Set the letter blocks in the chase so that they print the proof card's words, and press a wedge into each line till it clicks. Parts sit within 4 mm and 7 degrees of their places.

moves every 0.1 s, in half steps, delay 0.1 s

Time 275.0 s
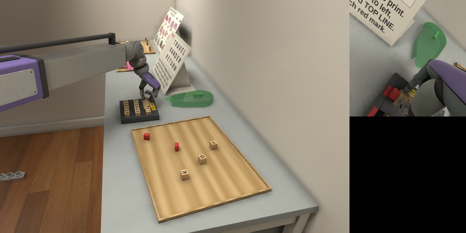C532 R472630501471595493593530521000t515533622i516562622m506534583r492531575l482531566e451570471

Rm501498496r500499496
Rt500505498m501499496r500499496l501500497
Rm500500497r500499496
hold
Rm500500497r500500497
hold
Rt500504499i500498500
R499496497503500492500t500502500i500499500m500500501r500500499
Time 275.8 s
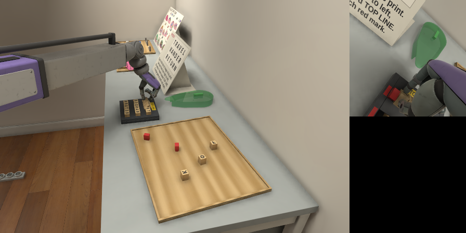C532 R472630501471595493593530521000t515534621i516562622m507533576r492529569l483531561e451570472

R497490497504500482500t500499500i500501500r500500501
R493490496507500475500
R491492497507500473500t500499500i500502500
R491496497506500477500t500494500i500505500m500501504r500500502l500500502
R493500496503500484500t500491501i499509501m499502507r499501503l499501506
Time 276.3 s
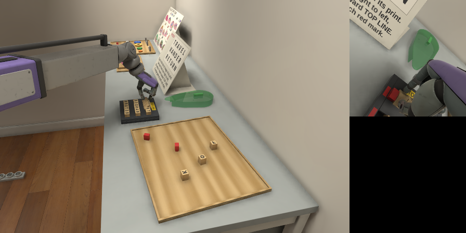C532 R471628501488599498597513522000t515533621i516563622m507533577r492529570l483531562e441572468

R493506496501500492500m499502507r499500504
R497508497i499504500r499501503l500501505
R499508497501500498500i500501500m500501503r500501503l500501504
R499506497t500499500m500501502r500501503
Rm500501502
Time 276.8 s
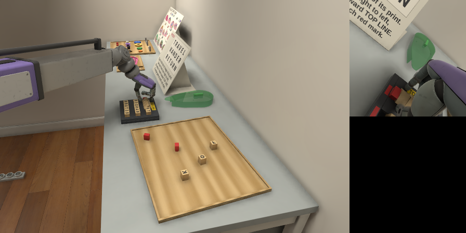C532 R471631500493600498597507522014t515524622i515571623m506535585r491531576l482532568e439574468

Rl500501502
hold
R501498498
hold
Rt500503500i500497500
Rt500505500i500494500
Rt500505500
Rt500501500i500498500
